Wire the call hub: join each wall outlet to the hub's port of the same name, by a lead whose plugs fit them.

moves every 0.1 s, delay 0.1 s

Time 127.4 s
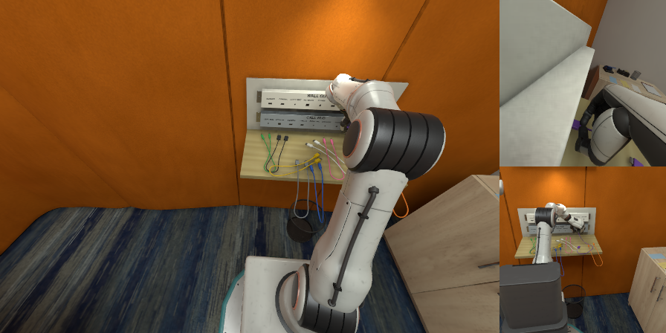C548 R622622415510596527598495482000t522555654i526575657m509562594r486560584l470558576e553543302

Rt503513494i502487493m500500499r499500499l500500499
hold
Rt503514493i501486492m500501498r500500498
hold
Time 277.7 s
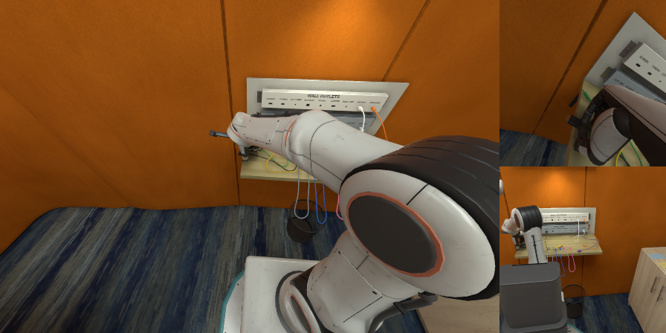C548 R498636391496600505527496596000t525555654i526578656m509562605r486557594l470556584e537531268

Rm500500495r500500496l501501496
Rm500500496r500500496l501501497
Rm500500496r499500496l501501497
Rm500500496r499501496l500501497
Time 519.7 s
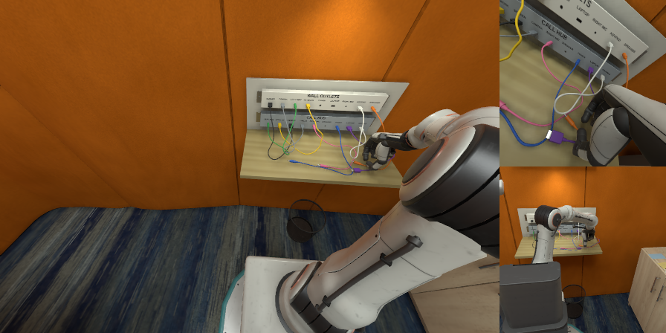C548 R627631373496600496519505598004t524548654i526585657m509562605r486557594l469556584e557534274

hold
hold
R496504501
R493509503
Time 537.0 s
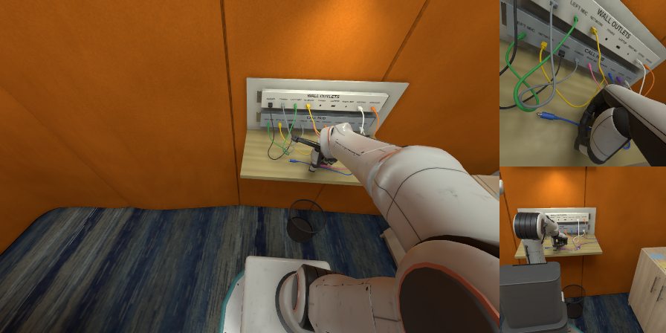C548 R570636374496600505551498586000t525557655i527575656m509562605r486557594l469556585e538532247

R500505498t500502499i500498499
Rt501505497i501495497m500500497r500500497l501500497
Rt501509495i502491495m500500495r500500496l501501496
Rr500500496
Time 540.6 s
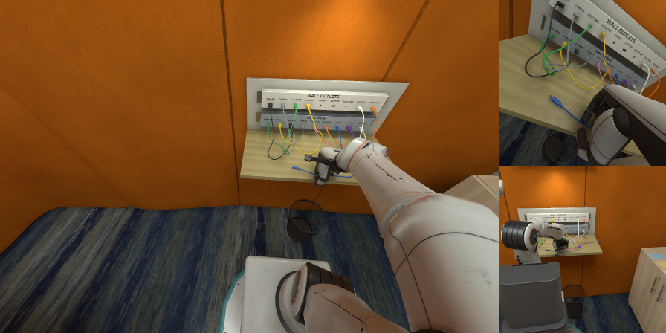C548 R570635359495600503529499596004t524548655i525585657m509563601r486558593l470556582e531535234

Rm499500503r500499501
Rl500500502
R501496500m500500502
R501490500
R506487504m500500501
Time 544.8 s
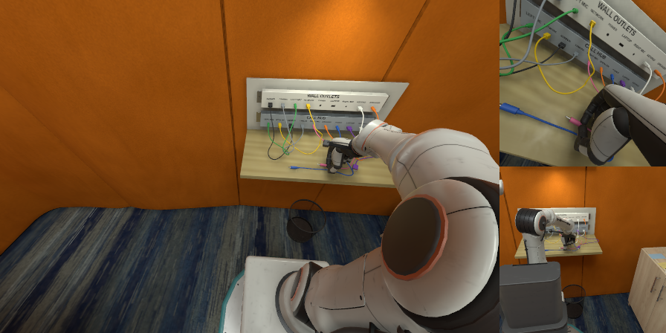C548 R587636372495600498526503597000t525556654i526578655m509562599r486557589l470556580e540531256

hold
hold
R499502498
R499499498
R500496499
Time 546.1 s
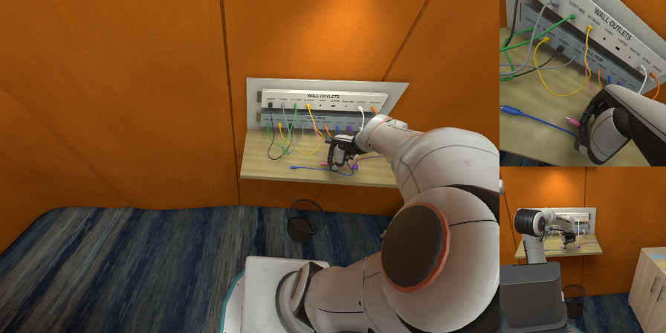C548 R587632371495600498526503597000t525557654i527577656m509562594r486559584l470558576e539531254

hold
R500502500
R500505500501500499500
R500507500502500499500
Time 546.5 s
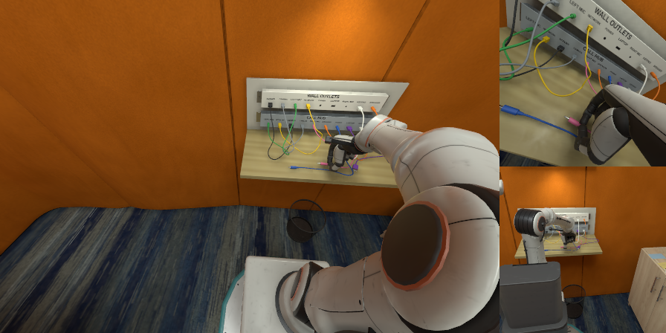C548 R587632371495600498526503597000t525557654i527577656m509563591r486560581l469559574e539531255

R500507501t500503499m500501499r499500499
R500505501501500500500t500501499i500499499r500500499
R499503500t500499500i500501500m500499500r501500500
Rm500499501r500500501
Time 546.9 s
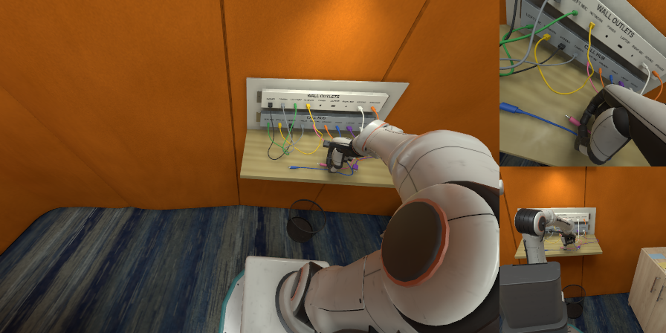C548 R587635372496600500526501597000t525557654i527576656m509564591r486560581l469559573e539531255

R498501499t500498500i500502500
R498501499t500497500i500503500
R498502500t500495500i499505500
Rt500493501i499507501m500499506r500498504l500500503
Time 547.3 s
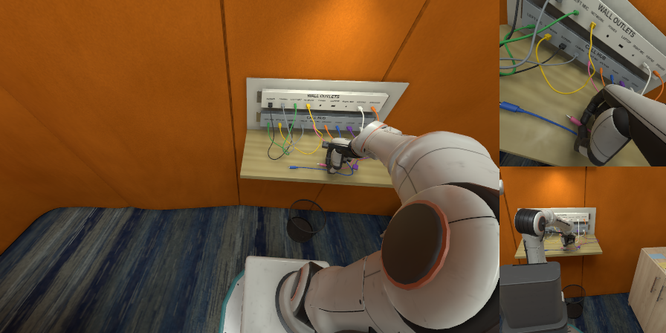C548 R587636372496600500526501597000t524554654i527579656m509563592r486560582l469559574e539531255

Rt500493501i498507501m500500509r500498506l501497507
Rt500499501i498503502m500500512r500498511l501496510
R501501499t500505501i500497502
Ri500497501
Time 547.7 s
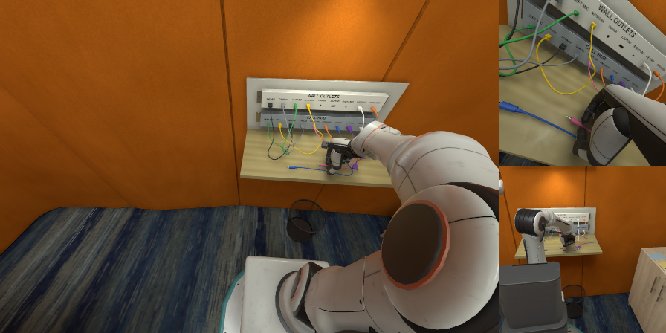C548 R586636372496600500526501597002t524549654i525584656m509562603r486557591l470555583e539531255

Rt500505500i500496501
Rt500504500i500496501
Ri500496501
Rt500504499i501495500
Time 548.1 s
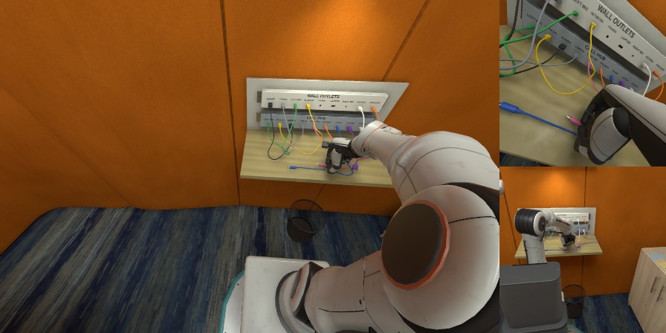C548 R587635372496600500526501597000t524555655i526579657m509562605r486557594l470555584e539531255

Rt500502498i500498499
Rt501504497i501496498m500500498r500500498l501501498
Rm500500496r500500496l501501497
Rm500500495r500500496l501501497
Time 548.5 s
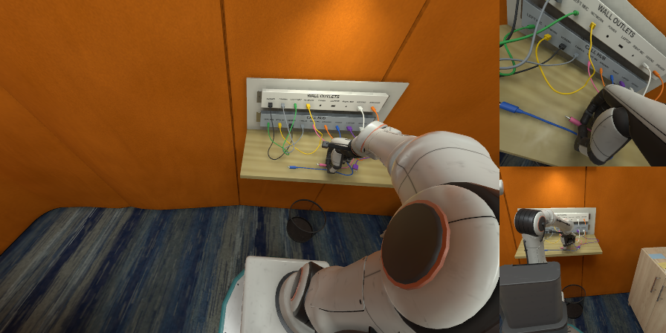C548 R587635372496600500526501597000t525556654i526577656m509562604r486558592l470556583e539531255

Rt500504499m500500496r500501496l500501497
hold
Rm500500498
Rl500500499
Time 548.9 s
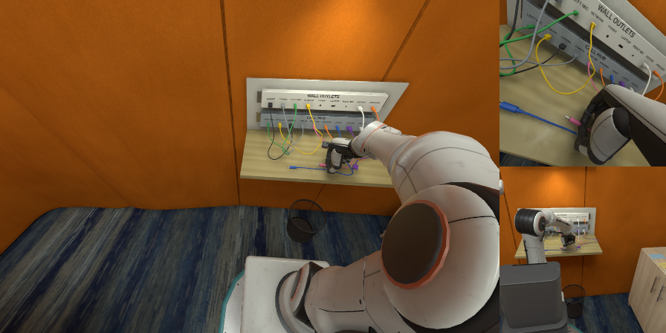C548 R587635372496600500526501597000t525556654i527577656m509562599r486558588l470557580e539531255

hold
R500500499
R500497499
R500495500
R500493500
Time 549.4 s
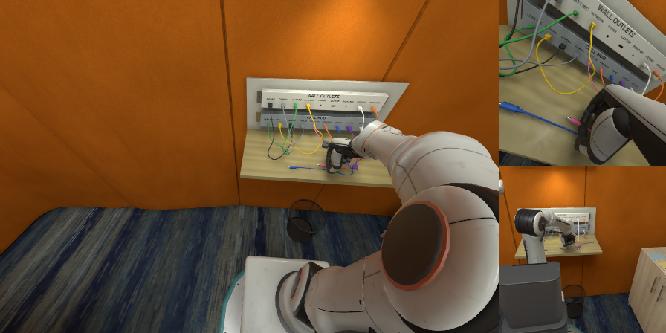C548 R586635372496600500526501597000t524556655i527577656m509562598r486558587l469557579e539531255

R501491499
R502491498
R502494499
hold
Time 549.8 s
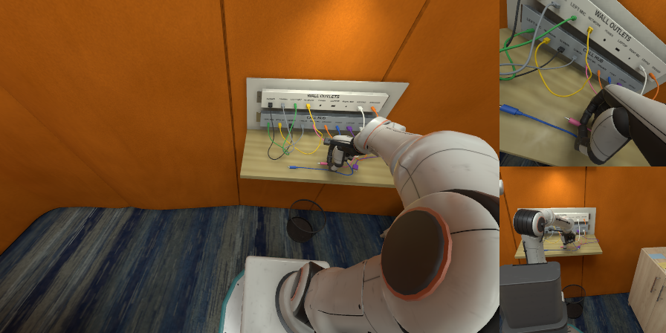C548 R587632372496600500526501597000t524556655i527577656m509562598r486558587l469557579e538531253

R500499500
hold
hold
R501494500501505500500
R502487502501513501500
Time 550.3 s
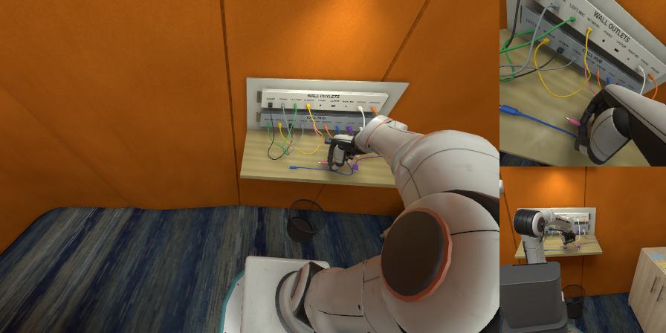C548 R587631372496600500526501597000t524556655i527577656m509562598r486558587l469557579e538531253

R503482503501518502500
R505481503502518502500
R505481503502518502500
R504481503501518501500
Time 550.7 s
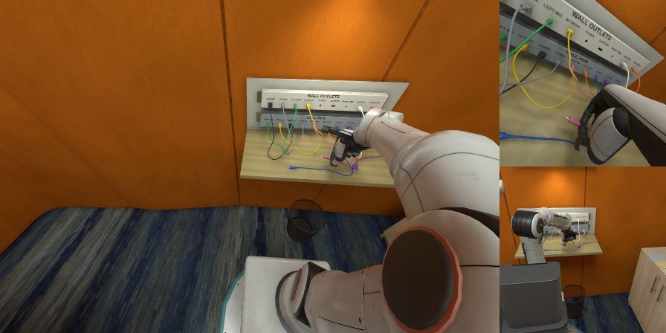C548 R588625373493600503547500588000t524556655i527577656m509562598r486558587l469557579e537531250

R503481504501518501500
R504481504501518501500
R504481505501518501500
R504480507502518500500
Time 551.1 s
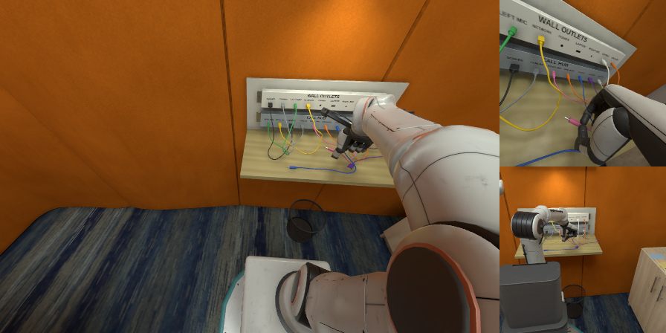C548 R590617375492599507570500572000t524556655i527577656m509562598r486558587l469557579e537532248

R505480507502518499500
R505480507502518499500
R504480508502518500500
R504480509502518500500
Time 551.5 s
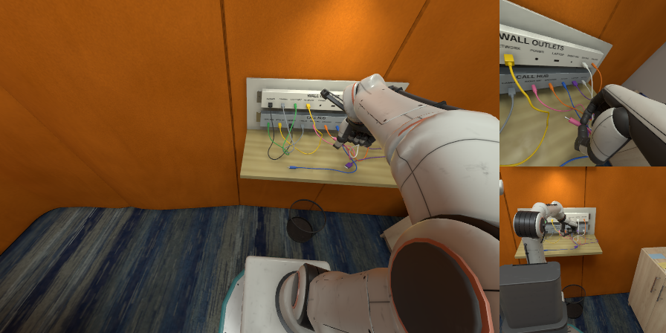C548 R592608378494599513587498549000t524557655i527577656m509562598r486558587l469557579e539531250

R504481509501518500500
R505482509501517500500
R507484511502518500500
R508485513502518500500
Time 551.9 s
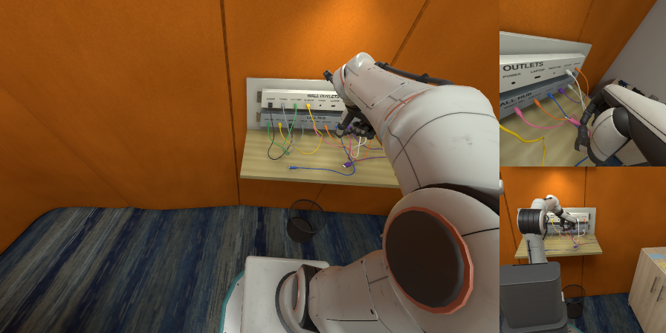C548 R594599382498599517597498524000t524557655i527577656m509562598r486558587l469557579e541531257

R512487516501517501500
R515489520502517502500
R517494522502516502500
R517499522502514502500
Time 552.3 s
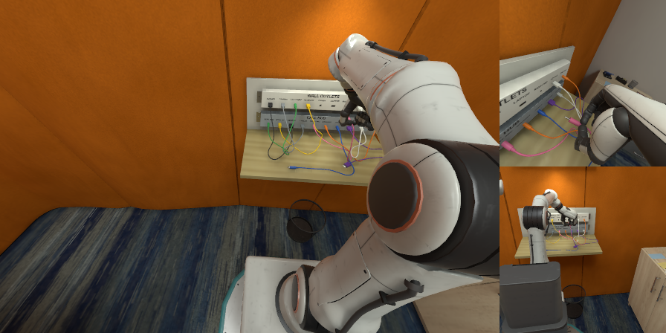C548 R599594389502598520600499497000t524557655i527577656m509562598r486558587l469557579e543532270

R514506519501509501500
R512511516
R508510510
hold
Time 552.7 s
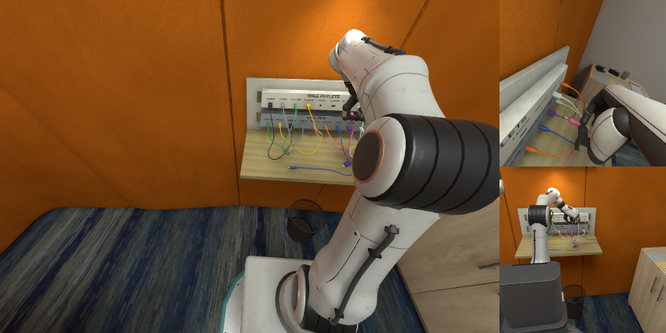C548 R605595397503598521598501482000t524557655i527577656m509562598r486558587l469557579e547535284

hold
hold
hold
hold
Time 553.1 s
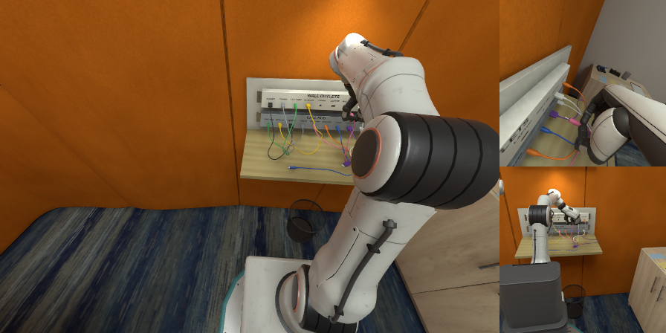C548 R607597399503598521598501483000t524557655i527577656m509562598r486558587l469557579e547535285

R499499498
hold
hold
R500499509501501500500
R500500518
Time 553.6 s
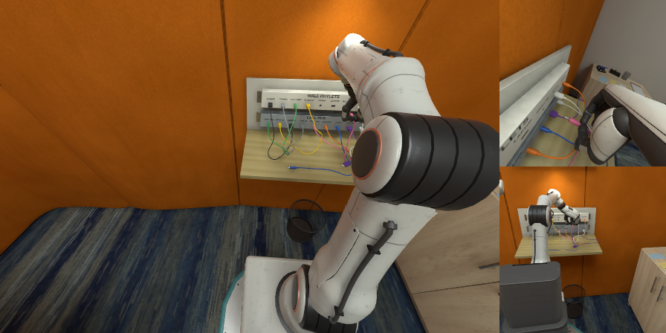C548 R606597399503598521599501483000t524557655i527577656m509562598r486558587l469557579e547535284

R500501521
R501501520
R501500514
R500499509
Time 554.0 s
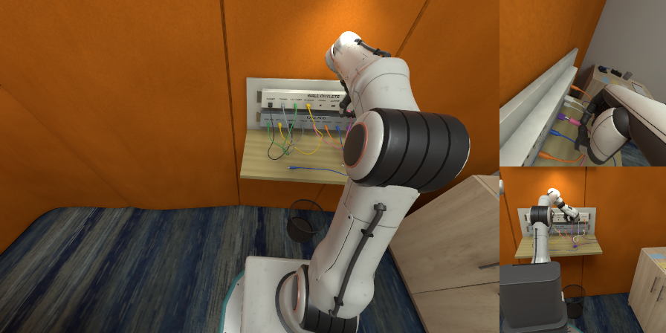C548 R607598407503598521598501482000t524557655i527577656m509562598r486558587l469557579e548538293

R500498506501501500500
R500499505
R500500505r500500499
R500498503m500500499r500500498l501500499
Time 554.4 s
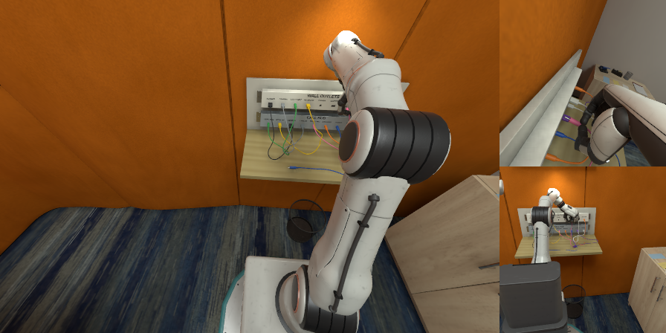C548 R607598411503598522598501481000t524557655i527577656m509562598r486558587l469557579e549540297

R501499501m500500497r500501497l501501498
Rm500500496r499501497l500501497
Rr499501497
Rm500501497r500501497l500501498
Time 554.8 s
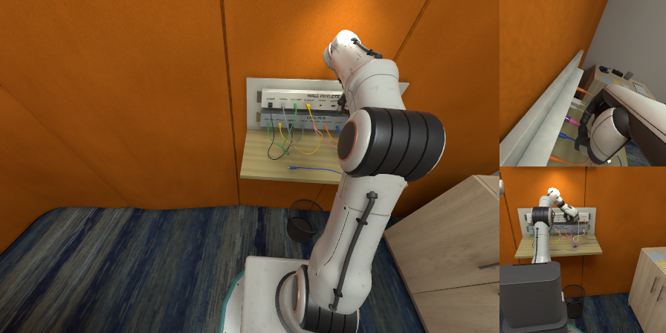C548 R607598412503598522598501481000t524557655i527577656m510562595r486559585l470558577e549541298

hold
R500498499
R500496499502499500500m500500498r499501498l501500499
R499495499504499499500
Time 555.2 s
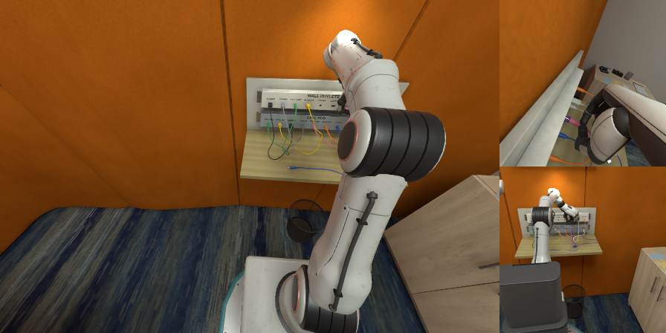C548 R607598412503598522598501481000t524557655i527577656m510563592r486560582l469559575e549541298

R500494498504500499500
R500494499503501500500t501504498i500496499l500500499
R500496501
R500498502501500500500
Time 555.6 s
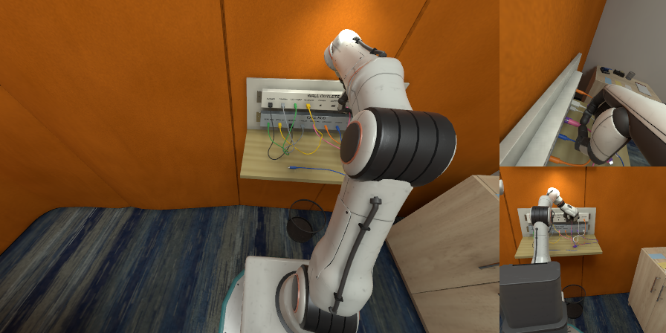C548 R607596413504596527598501481000t524557655i526577656m510563590r485560581l469559573e549539295

Rt501505498i501496498
Rt501506497i501495497m500501499r500501499
Rt502507497i502494496l500501499
Rt502507496i502493496
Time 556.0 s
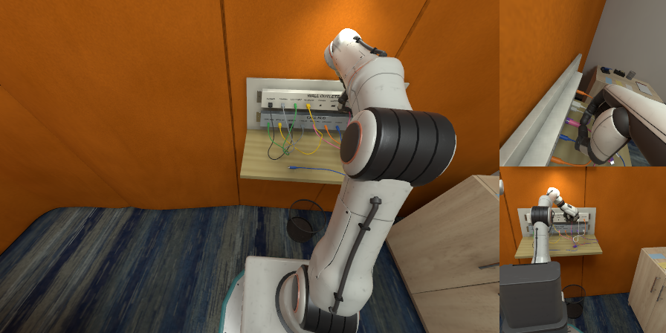C548 R607595413504596528598501481000t523557655i526577657m510563590r485561580l469559573e549539295

Rt502510495i502490494l501500500
R501499502t502513494i502488493m500499501r500499501l501499501
R501499504t502514493i502487492m500499502l501499502
R501499505i502486492r500499501
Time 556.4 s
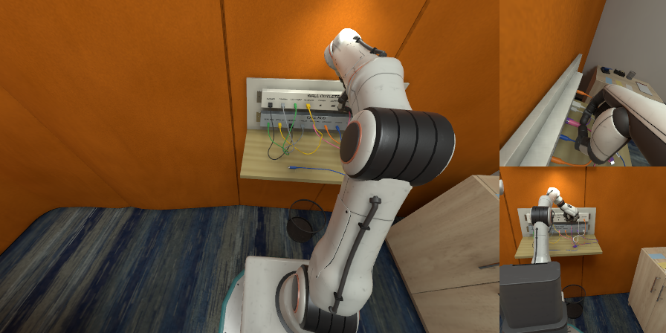C548 R607595414504596528598501481000t524557655i527577657m510563590r486560580l469559573e549539295

R500499505t502514492r500500501
R500498505t503515492i502485491
R501499507
R501499507t504516491i504484490r500500499
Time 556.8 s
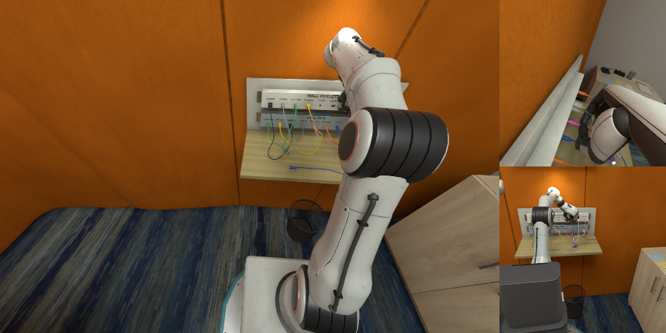C548 R607595415504596528598501481000t523557655i526577657m510563591r486560582l469558574e549540297

R501500508
R501499507t504517490i504482489m500500499r500501499l501501499
R501499509
R501499511t504519489i504481488m500501498r500501499
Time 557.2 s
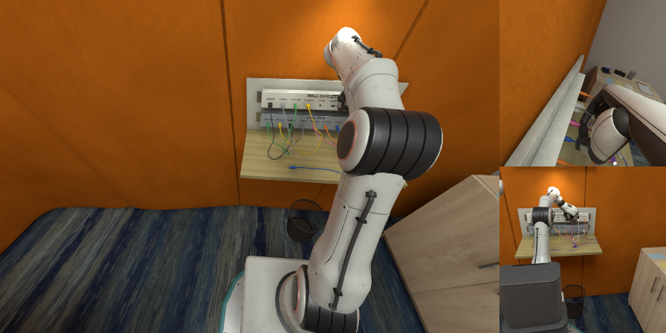C548 R607595417504596528598501481000t523557655i526577657m510563591r486560581l469559574e549541299

R501499512
hold
hold
R500499504t504518490i504482489r499500499l500500499
R500499498t503511493i502488492m499500503r500499502l501499502
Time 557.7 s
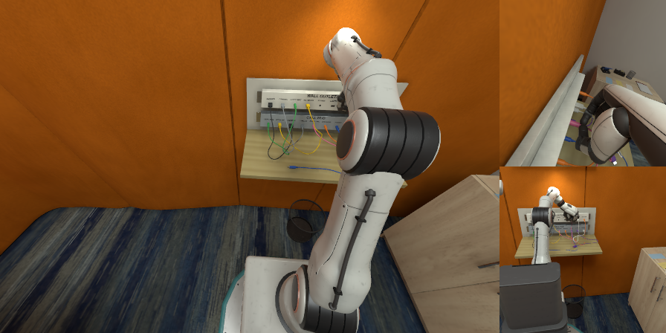C548 R607595417504596528598501480000t523558655i526578657m510564589r486561581l469559573e549541300

R500499496t502499498i500499497m499498509r500499505l501498504
Rt501492500i499507499r500498507l501497510
R500498497t501491501i499508500
R499498497t500491501m500500503r500499503
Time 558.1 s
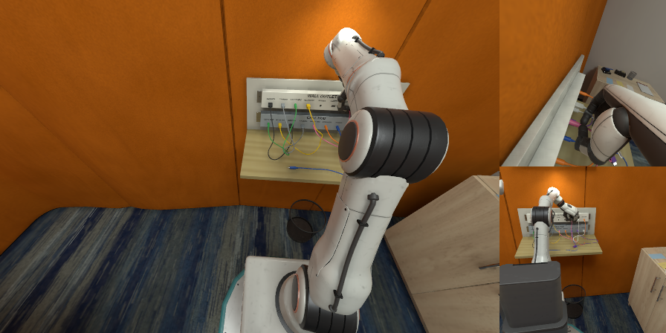C548 R607595415504596528598501481000t524555654i526579656m509562597r486560586l470557578e549540297

R499495496t500497500i500502500m500500503r500500503l500500503
R499491494m500500503r500500503l501500502
R500486492m500500503r500500503
R500486489500499500500m500500503
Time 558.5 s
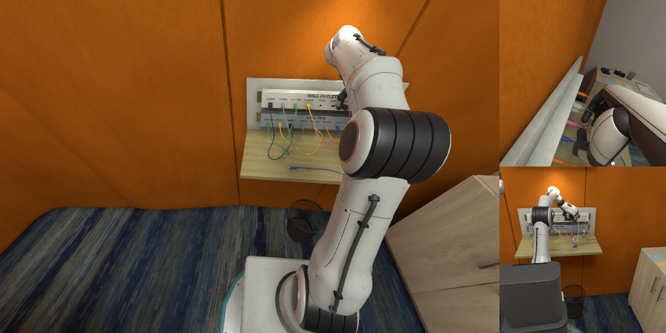C548 R607593414504596528598501481005t524548655i525585657m509562601r486559590l469556584e549540296

R500491481499495500500m500500503r500499502
R500496471498491499500m500500503
R500498462498488499500r500499502
R500499456497485499500
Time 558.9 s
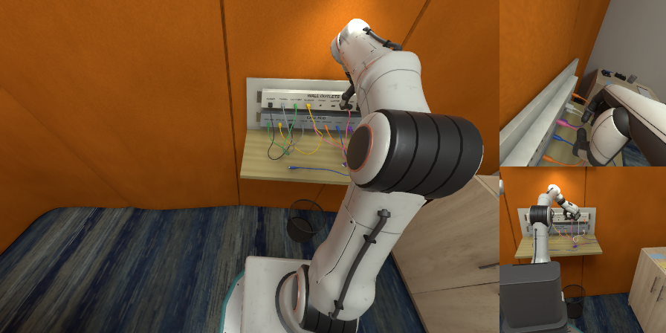C548 R607589408503596527599501487004t524548655i525585657m509561604r486558593l470556585e547536287

R501501453497483498500
R503503453497483498500
R506506453497484499500
R508508454496484499500
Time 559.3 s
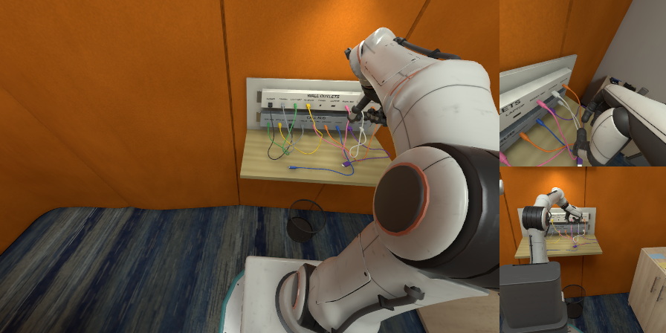C548 R607590387499597523599497514004t524548655i525585657m509561605r486557594l470556585e543531263

R510510455496483498500
R510512456497483498500
R511515460497484498500
R513520466497484498500
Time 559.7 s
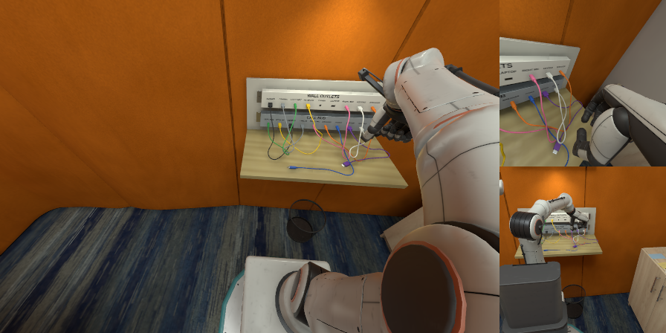C548 R611595367496598519592496539004t524548655i525585657m509561605r486557594l470556585e534532246

R516530475496485499500
R518538484497486499500
R518541491497488499500
R517539494498489498500
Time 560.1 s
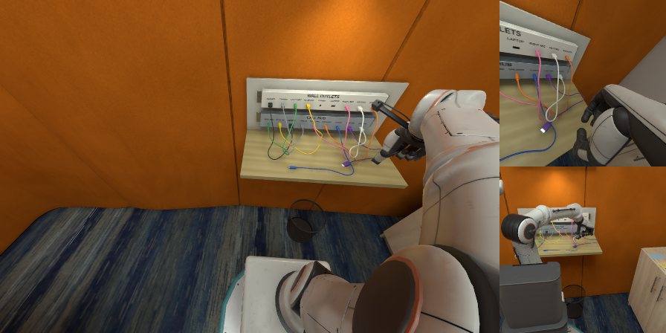C548 R618607355494599513580497560004t524548655i525585657m509561605r486557594l470556585e530533245

R514532496499491499500
R510523497499494499500
R505512498
R501503499500499499500
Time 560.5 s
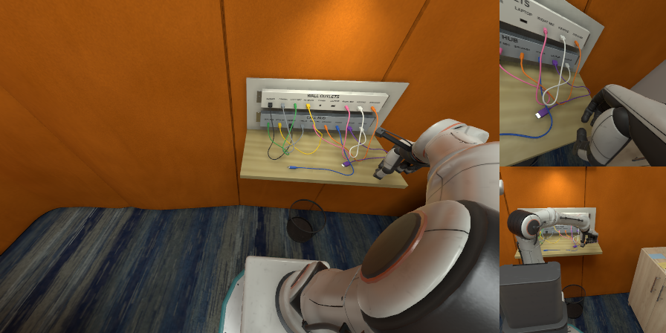C548 R624621353494599510571497570004t524548655i525585657m509561605r486557594l470556585e534531252

hold
hold
hold
hold
hold
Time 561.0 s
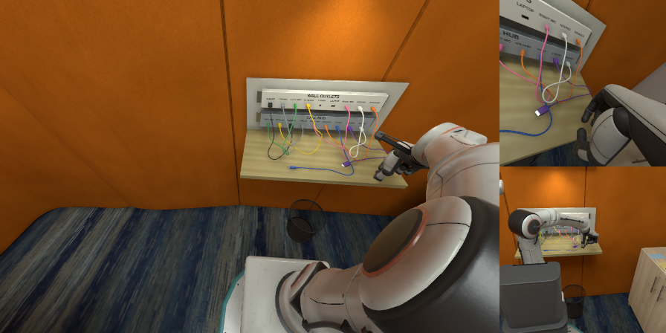C548 R624622353495599510571497571004t524548655i525585657m509561605r486557594l470556585e534531252

R499500501
hold
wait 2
R495499499501507501500t500494500i499505500
R489497499501515501500t500492500i499508500
